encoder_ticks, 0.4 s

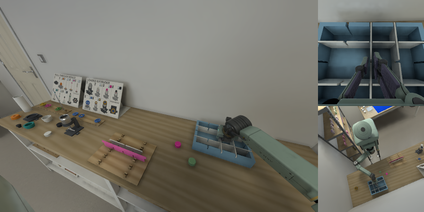R joints 67 93 -88 110 -108 66 43, 818 -83 858, 53 5 -84, 9 -100 0, 14. Torso joints 618. Base. Camera 235 42 1369, 75 40 -53, 47 -88 0
2807,3104,1052,3299,822,2802,2532,14,618,0,0,2048

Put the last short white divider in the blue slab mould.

2807,3156,1132,3313,917,2845,2491,10,618,0,0,2048
